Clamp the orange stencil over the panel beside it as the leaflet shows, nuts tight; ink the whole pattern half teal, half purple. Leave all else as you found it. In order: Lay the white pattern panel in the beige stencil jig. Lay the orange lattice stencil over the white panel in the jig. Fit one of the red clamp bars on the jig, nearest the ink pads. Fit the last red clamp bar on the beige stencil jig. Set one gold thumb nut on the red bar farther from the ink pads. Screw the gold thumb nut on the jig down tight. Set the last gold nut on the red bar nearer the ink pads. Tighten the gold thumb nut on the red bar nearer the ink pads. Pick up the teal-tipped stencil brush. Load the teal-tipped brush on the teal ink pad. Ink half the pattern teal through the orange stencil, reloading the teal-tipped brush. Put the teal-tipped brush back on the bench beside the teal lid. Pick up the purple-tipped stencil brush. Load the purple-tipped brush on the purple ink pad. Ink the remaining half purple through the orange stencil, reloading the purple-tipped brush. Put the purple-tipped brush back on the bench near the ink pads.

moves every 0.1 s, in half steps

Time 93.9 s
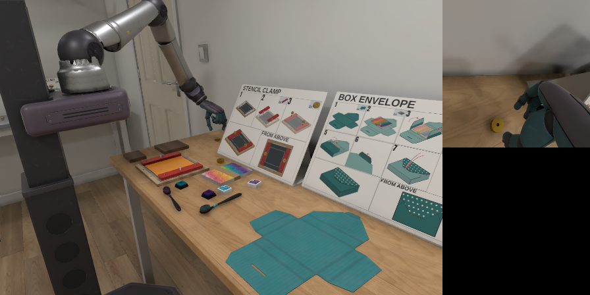C518 R488585582500600500598500480026t515518624i515575625m506544575r490540566l479539559e442463533

hold
hold
R498508500
R498518501
R497536503
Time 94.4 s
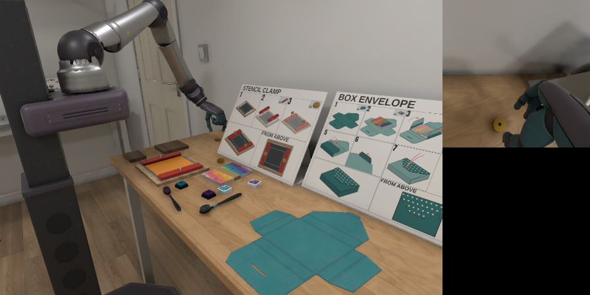C518 R488587582500600500598500480026t515518624i515575625m506544575r490540566l479539559e442465534

R497548505
R495552503
R498544501
R498530500
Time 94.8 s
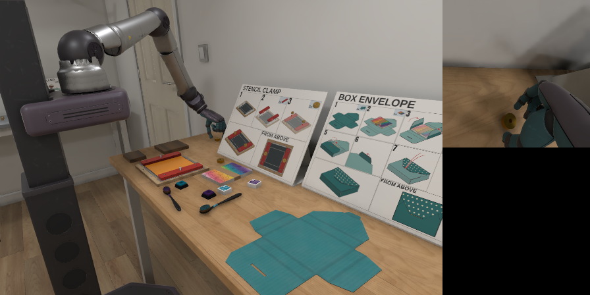C518 R488596583500600500598500480026t515518624i515575625m506544575r490540566l479539559e442472536

R499520498
hold
hold
hold
R500498498t500505500i499496500
